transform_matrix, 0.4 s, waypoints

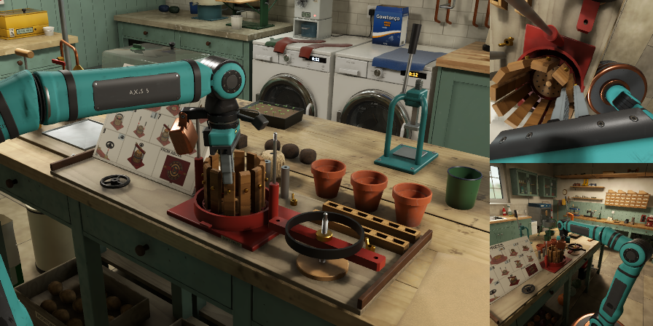R 536 25 150, 5 -4 -100, -63 -78 0, 11. Camera 15 -969 660, 45 80 -39, 87 -49 0
matrix: 0.779 -0.625 0.052 0.536 -0.624 -0.780 -0.044 0.025 0.068 0.002 -0.998 0.150; gripper: 0.011

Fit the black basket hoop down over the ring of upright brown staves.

matrix: 0.779 -0.625 0.050 0.536 -0.624 -0.780 -0.044 0.025 0.066 0.003 -0.998 0.154; gripper: 0.022
